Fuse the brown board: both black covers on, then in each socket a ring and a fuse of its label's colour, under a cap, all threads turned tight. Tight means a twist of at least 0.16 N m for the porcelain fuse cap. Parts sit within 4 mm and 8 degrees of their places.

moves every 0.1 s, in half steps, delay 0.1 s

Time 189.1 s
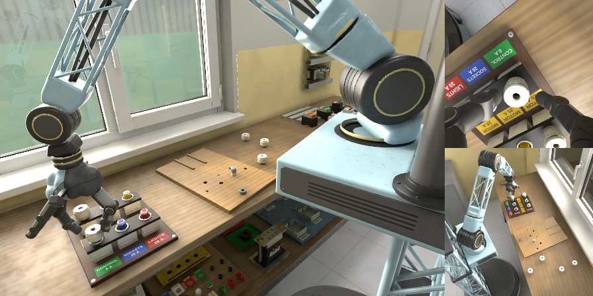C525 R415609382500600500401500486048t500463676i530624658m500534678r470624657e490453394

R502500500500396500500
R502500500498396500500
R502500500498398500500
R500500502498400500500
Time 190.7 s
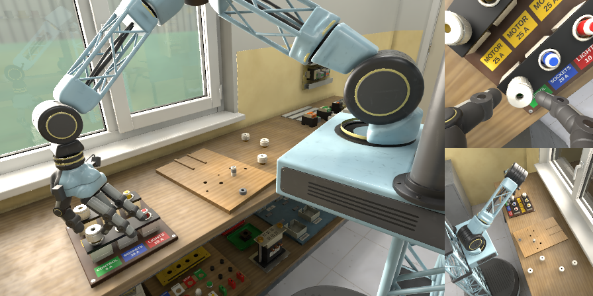C525 R415610383500600500600500493048t500463676i530624658m500534678r470624657e489470436

R500504500500476500500
hold
R502500498
hold
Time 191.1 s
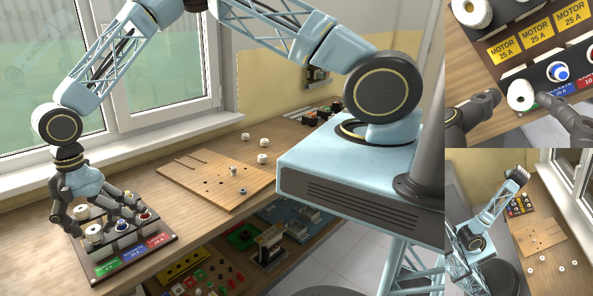C525 R415611383500600500599500516048t500463676i530624658m500534678r470624657e489473438

hold
Rt500506500m500494500
Rt500510500m500489499
Rm500484496
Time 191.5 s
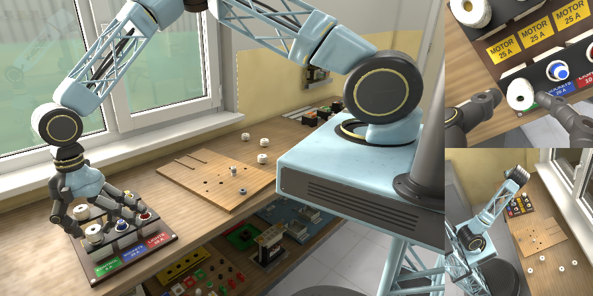C525 R415612382500600500599500516044t500465676i530624658m500532678r470624657e489473438

Rm500484496
Rt500505500
Rt500508499m500485496
Rt500511498
Rt500513497
Rt500514496
Rt500515495
hold
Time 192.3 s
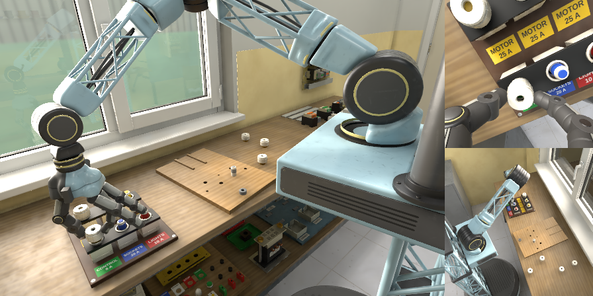C525 R415611382500600500599500516035t500473676i530624658m500531679r470624657e489473438

hold
R502500502500526500500
R502500500500556500500
R502500500500578500500
R502500500500588500500
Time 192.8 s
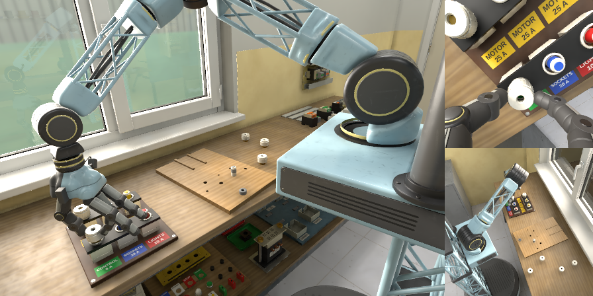C525 R415612382500600500599500489035t500473676i530624658m500531678r470624657e489471436

R500500498500592500500
R500502498500594500500
R500500498500594498500
R503500496500596498500
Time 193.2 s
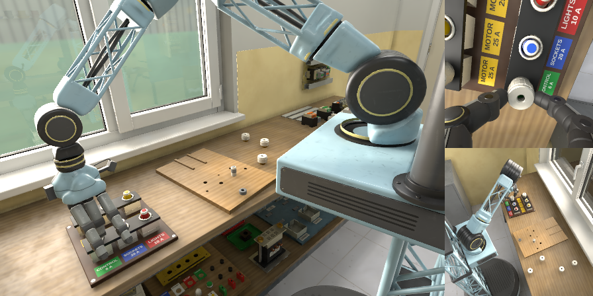C525 R415612383500600500563500422034t500473676i530624658m500530678r470624657e489464425

R501502496502596500500
R501500494502598500500
R501500494500598500500t500500499
R499500496500600500500t500501499
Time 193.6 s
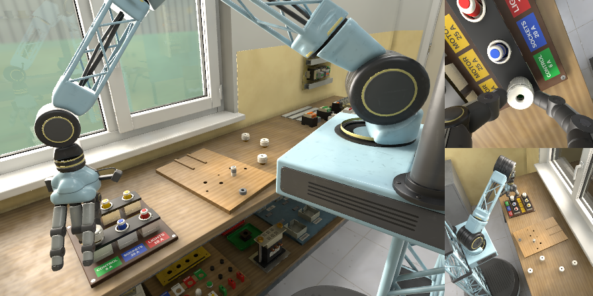C525 R415612383500600500504500400033t500473676i530624658m500529678r470624657e489460417

R499500496500604500500t500503499
R498502498500606500500t500507498
R500502500500604500500t500513497
R500502498500604500500t500517496
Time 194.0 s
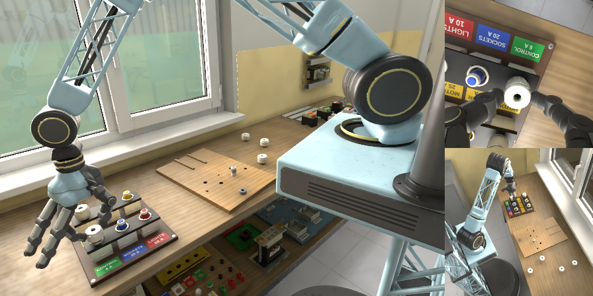C525 R415612382500600500434500425033t500468677i530624658m500525677r470624657e489457405

R500502498500604500500
R501502496500606500500
R499502496500608500500t500505499
R497502496500608500500t500508499
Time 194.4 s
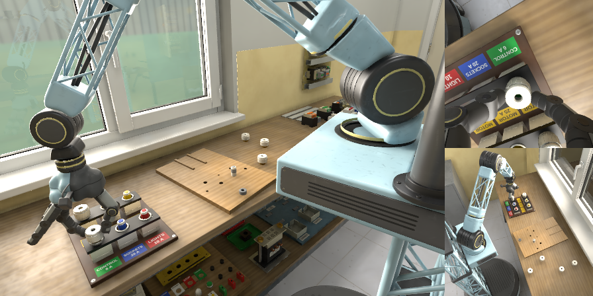C525 R416612383500600500400500494033t500470677i530624658m500526677r470624657e489455394

R497502496500610500500t500512498
R499502496500610500500t500516496
R498502498502610502500t500520494
R496502497502610502500t500522493
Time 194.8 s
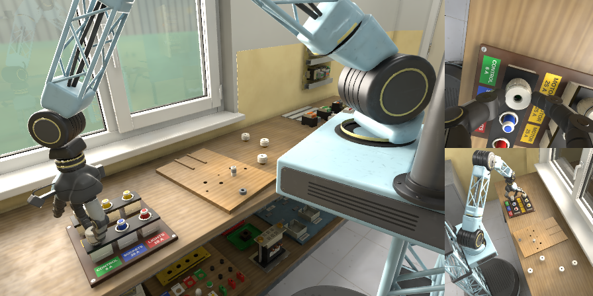C525 R416612382501600500428501569032t500470677i530624658m500526677r470624657e489454382

R496502497502610500500
R494502501500608500500
R494502503502606500500
R496502503502604500500
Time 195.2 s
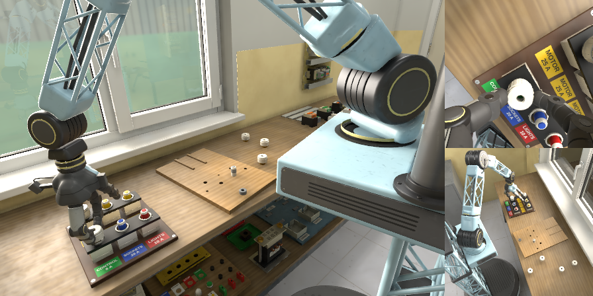C525 R416612382501600499500501600032t500474676i530624658m500528678r470624657e490455370

R497502506502604500500
R497502506502604500500
R499502506500602500500
R501502506500600500500
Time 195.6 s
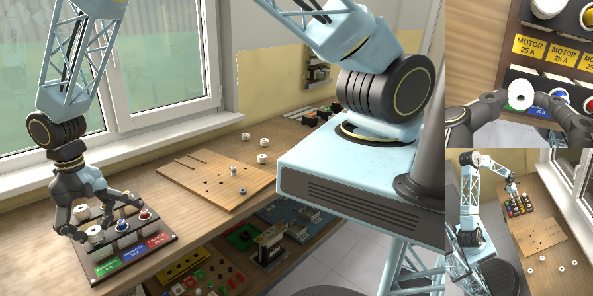C525 R416612381501600500570500571032t500475676i530624658m500529678r470624657e491458358

R501502504502600500500
R502502502502598500500
R504502503500582500500
R504502503500562500500
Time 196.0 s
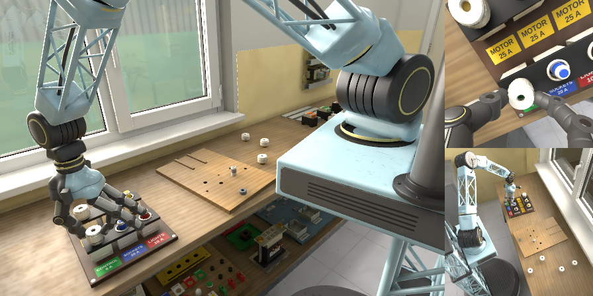C525 R415612382500600500600500500032t500475676i530624658m500530678r470624657e491464346

R504502503500536500500
hold
hold
Rt500499500m500488497
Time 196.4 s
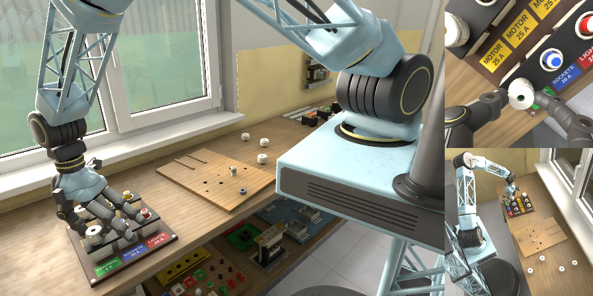C525 R415612382500600500599500484032t500475676i530624658m500530678r470624657e491465344

R504502501500496500500m500495499
R504500501m500501500
R502500500500494500500
R502498500500472500500t500501499m500502500
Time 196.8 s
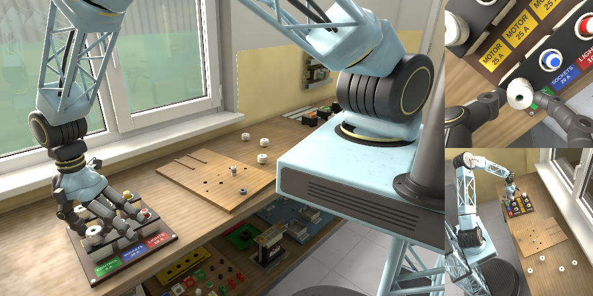C525 R416612382500600500599500486035t500472677i530624658m500530678r470624657e492464344

R502494500500446500500m500502500
R502490502500422500500t500499499m500503500
R500488500500406500500t500494499m500506500
R500492500500400500500t500491499
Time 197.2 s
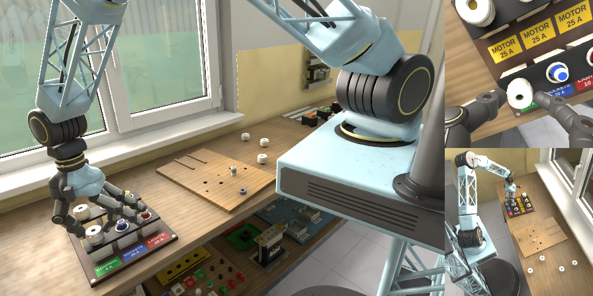C525 R416611382500600500595500530039t500470676i530624658m500533678r470624657e492461349

R500496502500398500500m500503500
R500500502500398500500t500496500m500499500
R500500502498400500500
R500500500498398500500t500501500m500498500
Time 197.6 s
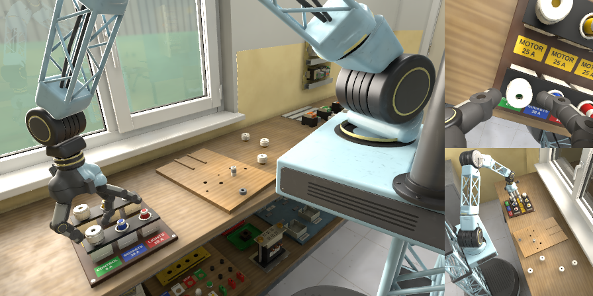C525 R416610382500600500548500587050t500463676i530624658m500536678r470624657e491457360

R500500500500396500500
R498498500500394500500
R500498500498394500500
R500500502498394500500
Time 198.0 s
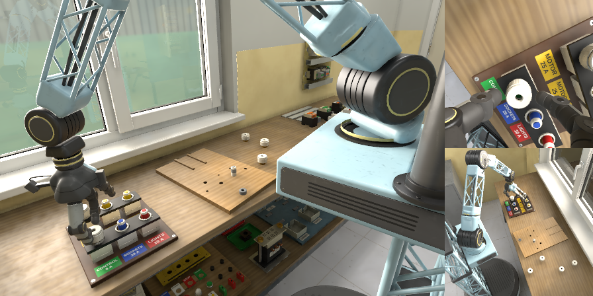C525 R415610382500600501472499596048t500463676i530624658m500535678r470624657e491454371

R500500502498394500500
R500500500498396500500
R500500500498396500500
R500500500500394500500
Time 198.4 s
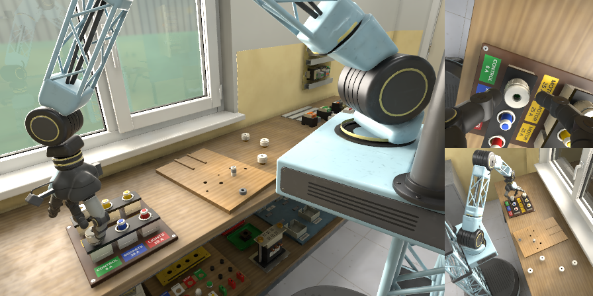C525 R415610382500600500412500548048t500463676i530624658m500534678r470624657e490453383

R500498498500394502500
R502500498498394500500
R502500500498394500500
R500500502498394500500
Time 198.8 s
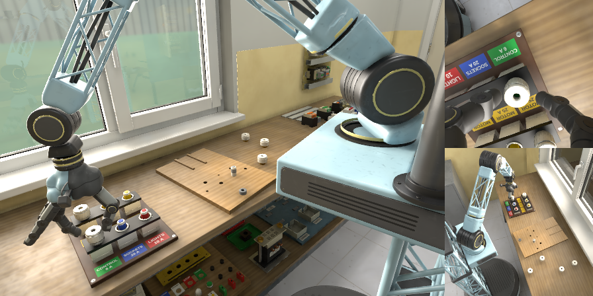C525 R415610382500600500404500471048t500463676i530624658m500534678r470624657e490454394

R500500500498394500500
R500500500500396500500
R500500500500398500500
R502500498498400500500
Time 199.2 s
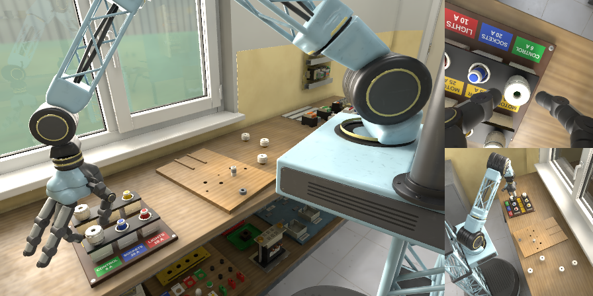C525 R415610382500600501454501411048t500463676i530624658m500534678r470624657e489456406

R502500500498400500500
R502500502498400502500
R500498500498402502500
R500500500500404500500
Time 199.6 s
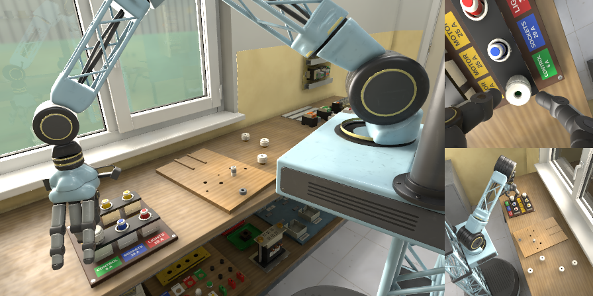C525 R415610382500600500526500404048t500463676i530624658m500534678r470624657e489460418

R500500500500404500500
R502502500500404500500
R502504502498406502500
R502506502498410500500
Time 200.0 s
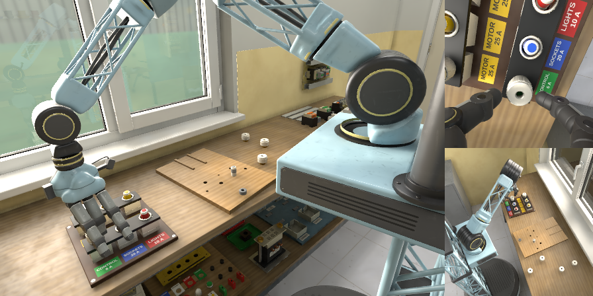C525 R415610382500600500583500445048t500463676i530624658m500534678r470624657e489465427

R500510500500422500500
R500510500500438500500
R500506500500462502500
hold
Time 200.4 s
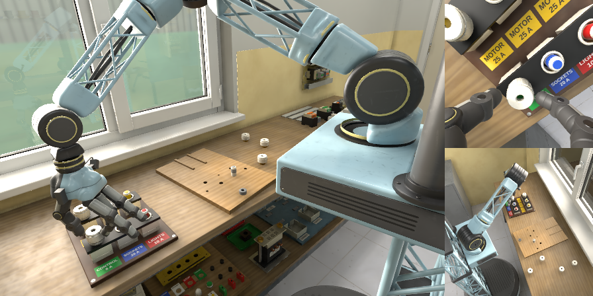C525 R415612382500600500600500495048t500463676i530624658m500534678r470624657e488471435

hold
hold
Rt500506500m500494500
R500500500t500510500m500489500
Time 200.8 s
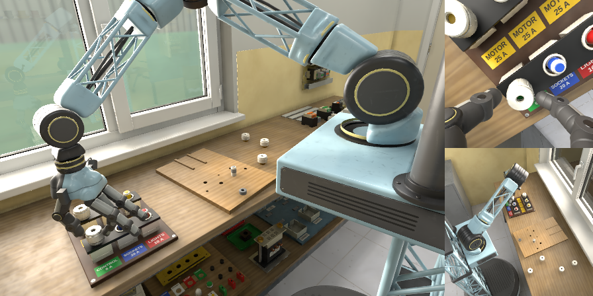C525 R415612382500600500600500498048t500464676i530624658m500534678r470624657e489471436

Rm500484496
Rm500484495
Rm500485495
Rt500505500
Rt500507499
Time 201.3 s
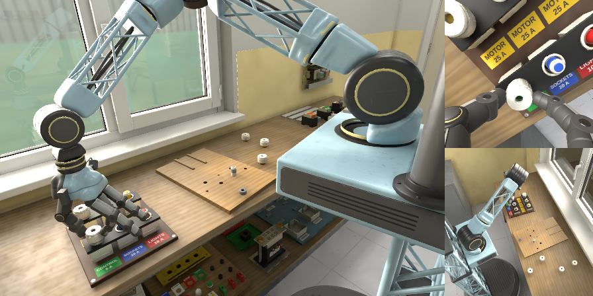C525 R415612382500600500600500497033t500472677i530624658m500529678r470624657e489471436

Rt500509499
Rt500510498
Rt500511497
Rt500512497m500485496
hold
R500500500500504498500
R500500500500528498500
R500500500500554500500
R502502498500576500500
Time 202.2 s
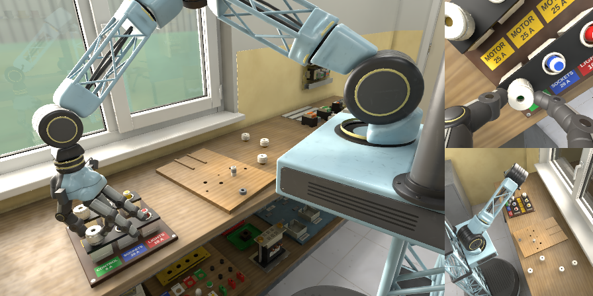C525 R415612382500600500599500489033t500474677i530624658m500530678r470624657e488471435

R502500498500590500500
R500502498500594498500
R501502496500596498500t500499499
R501502496500596500500t500499498
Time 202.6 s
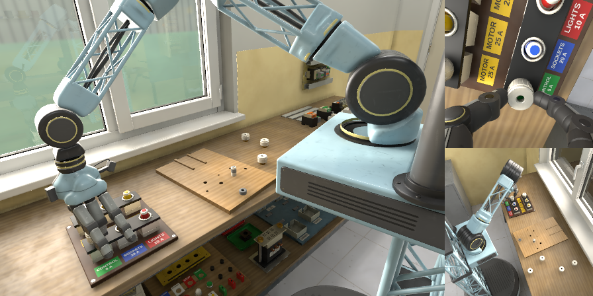C525 R415612383500600500574500433033t500474677i530624658m500530678r470624657e488465427

R499502496500598500500
R498502500500600500500t500503497
R498500502500600498500t500508497
R498500502500600498500t500512497
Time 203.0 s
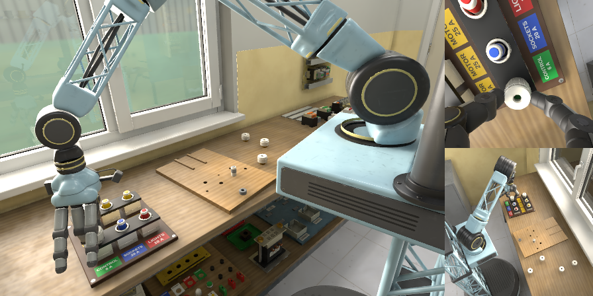C525 R415613382500600500511500401033t500469676i530624658m500525677r470624657e488460416

R498500502502602500500
R498500500502602500500t500506501
R498500500500604500500t500509501
R498500500500604500500t500513501
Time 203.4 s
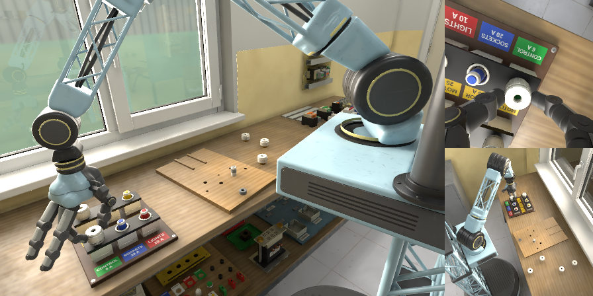C525 R415613382500600500440500420033t500469676i530624658m500525677r470624657e488457405

R500502500500606500500t500518499
R500504498502608500500t500521496
R498506498502608500500t500523492
R496506497500608500500
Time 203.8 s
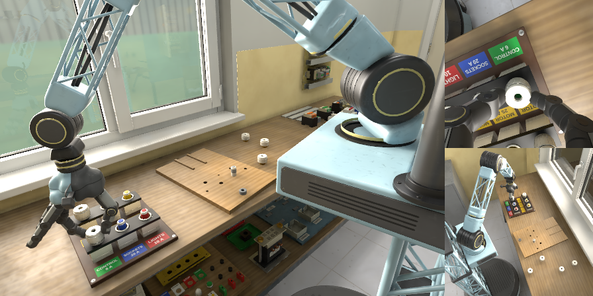C525 R416612383501600500401501488031t500471679i530624658m500525678r470624657e489455393

R494506497500610502500
R494506497502610502500
R494504499502608502500
R492504499502608502500t500501497
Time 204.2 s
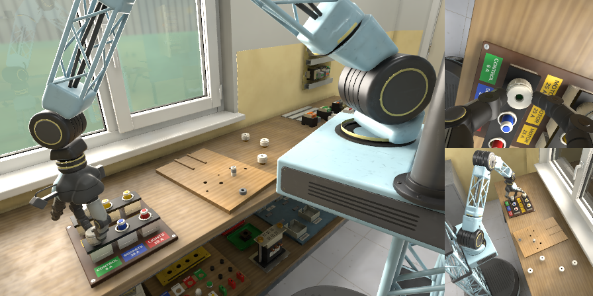C525 R416612382501600500423501564031t500473678i530624658m500527678r470624657e489455381

R492504501502608500500t500501496
R494504501500606500500t500502494
R498504500500604500500t500506494
R500502498502604500500t500510495
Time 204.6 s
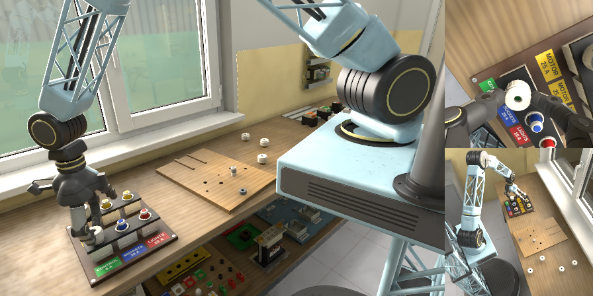C525 R416613382500600500492500600032t500469675i530624658m500525677r470624657e490456369

R499502496502604500500t500515497
R499502496500604500500
R500502498500592500500
R500502500500572500500
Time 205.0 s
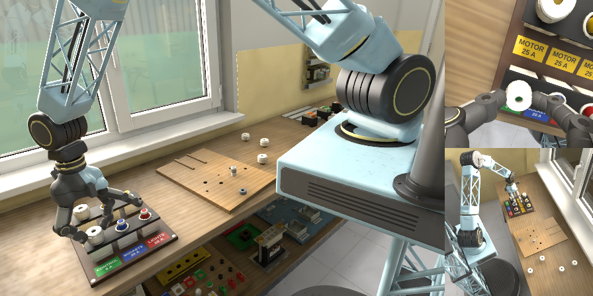C525 R416613382500600500564500576031t500472674i530624658m500527677r470624657e490459358

R502502500500546500500
R502504500500520500500
hold
hold
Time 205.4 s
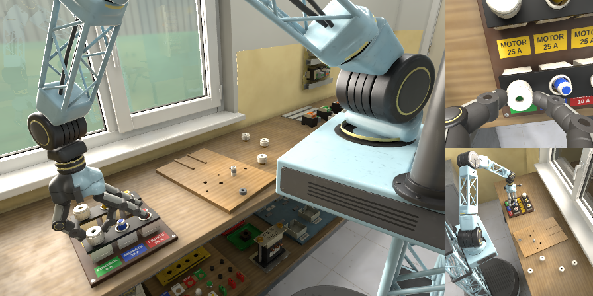C525 R416613382500600500588499547031t500473675i530624658m500527677r470624657e491461352

R502504500500500502500t500499501m500498500
R502504500500502502500t500505499i500498502m500489497r500497503
Rt500510497i500494505m500481494r500494505
R500504498500502500500t500513496i500490508m500478493r500493506
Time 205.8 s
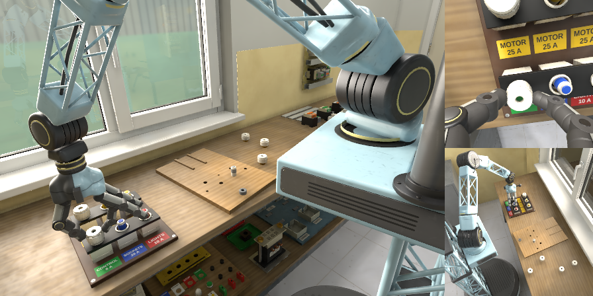C525 R416613382500600500589500546033t500472675i530624658m500528678r470624657e491461352

R500504498500520500500t500513496i500491507r500492506
R500504498498540500500i500492506r500492506
R500504498498544500500i500492505r500492506
R500504498500540500500i500492505r500492505
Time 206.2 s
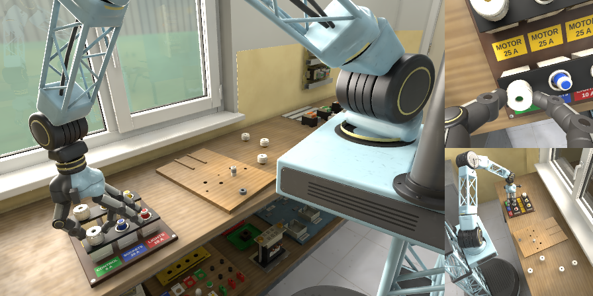C525 R416613382500600500595500532031t500473675i530614666m500527677r470615664e491462350

R500504498500534500500i500492505r500492505
R500504498500528500500i500492505r500492505
R500504498500520500500i500493504r500492505
R500504498500514500500r500492504
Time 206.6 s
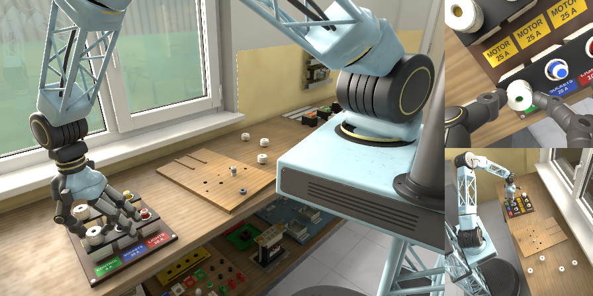C525 R416613382500600500600500506031t500473675i530604672m500527677r470606670e491464346

R500504498500508500500r500492504
Ri500497501r500494503
hold
hold
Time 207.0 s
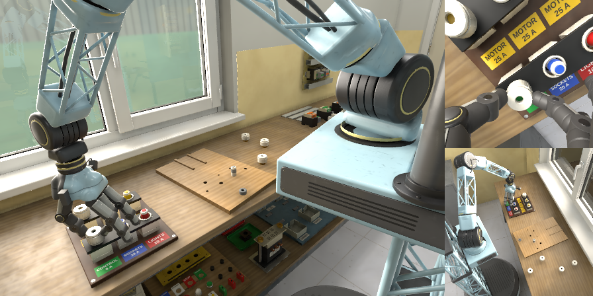C525 R416613382500600500600500499031t500473675i530599675m500527677r470597675e491464345

R500504498500510500500i500497501
R500504498500520500500
R501504496500522500500
R501504496500520500500
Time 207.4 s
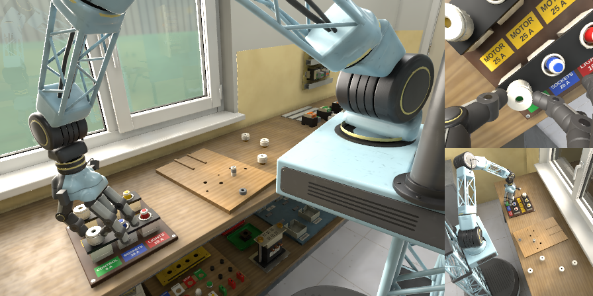C525 R416613382500600500600500492031t500473675i530595676m500527677r470595676e491465344

R501504496500514500500
R500504498498510500500
hold
hold
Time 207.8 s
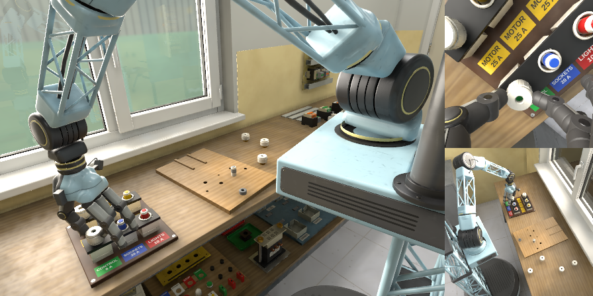C525 R416613382500600500598500481031t500473675i530595676m500527677r470595676e491466343

R500500500
hold
hold
hold
R500500500
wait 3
Rm500480494r500499500
R500502498t500506498m500490497
R501504496500498500500t500499500m500499500r500501500
Rm500501500r500501500
